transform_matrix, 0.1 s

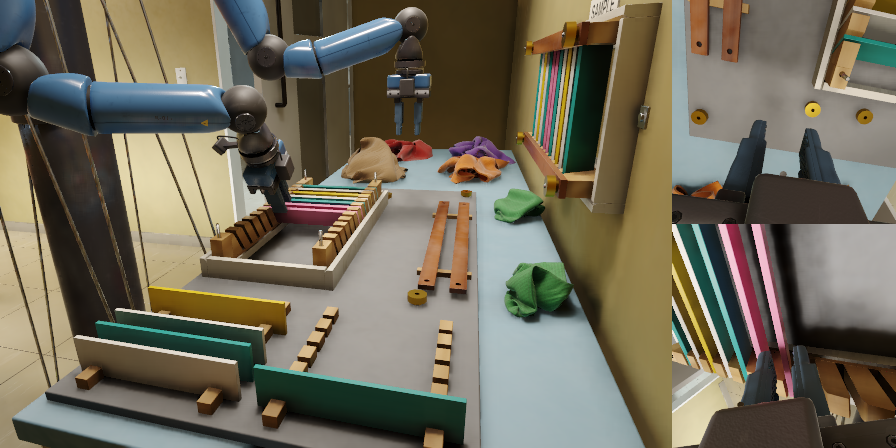R 317 53 87, 0 54 -84, 0 -84 -54, 18. L 527 339 193, 0 0 -100, -100 0 0, 32. Base. Camera 667 -728 328, -28 90 -32, 96 28 -3
right matrix: 1.000 0.003 -0.001 0.317 0.003 -0.842 0.539 0.053 0.000 -0.539 -0.842 0.087; gripper: 0.018
left matrix: 0.000 -1.000 -0.001 0.527 -1.000 0.000 0.000 0.339 0.000 0.001 -1.000 0.193; gripper: 0.032
base: 0.000 0.000 0.000

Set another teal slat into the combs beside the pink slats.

right matrix: 1.000 0.004 0.001 0.316 0.003 -0.850 0.527 0.020 0.003 -0.527 -0.850 0.122
left matrix: 0.000 -1.000 -0.001 0.527 -1.000 0.000 0.001 0.338 -0.001 0.001 -1.000 0.193
